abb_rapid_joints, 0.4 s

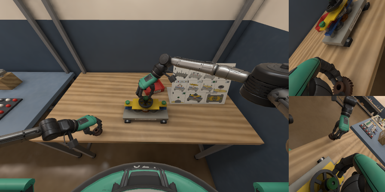R joints 83 29 -94 79 119 -64 -68, 464 -11 185, 0 0 -100, -31 95 0, 35, tips 15 22 124, 24 72 126, 7 72 125, -10 40 66, -21 39 60. L joints 87 92 -130 127 45 -20 20, 311 276 63, 0 0 -100, -81 59 0, 20, tips 14 -27 124, 24 -62 125, 6 -63 126, -10 -43 56, -22 -41 51. Torso joints 370. Base. Head 0 47. Camera 90 -1 606, 66 0 -75, 0 -100 0
T_ROB_R: MoveAbsJ [83.2,28.9,-93.7,79.2,118.5,-63.7,-67.6], vmax, fine, tool0;
T_ROB_R: g_MoveTo 35.4;
T_ROB_R: Set_thumb [15.0,21.6,124.3];
T_ROB_R: Set_index [24.0,71.7,125.6];
T_ROB_R: Set_middle [6.6,72.2,125.3];
T_ROB_R: Set_ring [-9.8,40.4,66.2];
T_ROB_R: Set_little [-21.4,38.9,59.7];
T_ROB_L: MoveAbsJ [87.0,92.1,-130.0,126.7,45.0,-19.8,20.3], vmax, fine, tool0;
T_ROB_L: g_MoveTo 20.1;
T_ROB_L: Set_thumb [14.3,-27.4,124.0];
T_ROB_L: Set_index [24.1,-62.2,125.2];
T_ROB_L: Set_middle [6.5,-62.8,125.6];
T_ROB_L: Set_ring [-10.0,-43.2,55.7];
T_ROB_L: Set_little [-22.0,-41.5,50.8];
Set_torso [370.2];
Set_base [0.0,0.0,0.0];
Set_head [0.0,47.1];

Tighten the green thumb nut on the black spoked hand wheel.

T_ROB_R: MoveAbsJ [83.9,7.8,-94.9,49.9,121.5,-97.2,-115.1], vmax, fine, tool0;
T_ROB_R: g_MoveTo 35.2;
T_ROB_R: Set_thumb [15.1,21.5,124.4];
T_ROB_R: Set_index [23.9,71.1,125.5];
T_ROB_R: Set_ring [-9.8,40.4,66.3];
T_ROB_R: Set_little [-21.2,38.9,59.8];
T_ROB_L: MoveAbsJ [87.0,92.2,-129.9,126.7,45.2,-19.8,20.1], vmax, fine, tool0;
T_ROB_L: g_MoveTo 5.4;
T_ROB_L: Set_thumb [16.3,-41.4,121.0];
T_ROB_L: Set_index [23.1,-56.8,123.5];
T_ROB_L: Set_middle [6.2,-55.8,122.7];
T_ROB_L: Set_ring [-10.1,-43.4,55.6];
T_ROB_L: Set_little [-21.7,-41.5,50.7];
Set_base [0.0,0.1,0.0];
Set_head [0.0,46.9];
